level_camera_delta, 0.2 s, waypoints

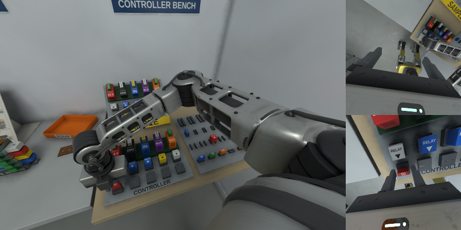R -193 443 178, 0 100 0, 95 0 30, 41. L -331 5 76, 0 100 0, 81 0 58, 110. Base. Head -36 38. Camera 477, 0 62 78, 100 0 0

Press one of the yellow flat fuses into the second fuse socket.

R500497500 L500500500 B500500500
